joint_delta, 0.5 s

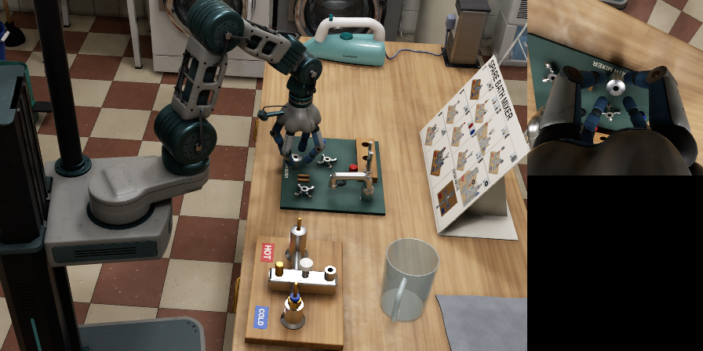R joints -19 -6 10 123 0 48 -30, 505 182 53, 0 0 -100, 58 81 0, 48, tips 0 -34 157, 33 0 158, 0 34 158, -33 0 157. Torso joints 578. Base. Camera 187 -1316 1221, 12 77 -63, 99 -13 3

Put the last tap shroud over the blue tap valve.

R501499531512500456501501t500500500i500500499m500499500r500500500 B500500500
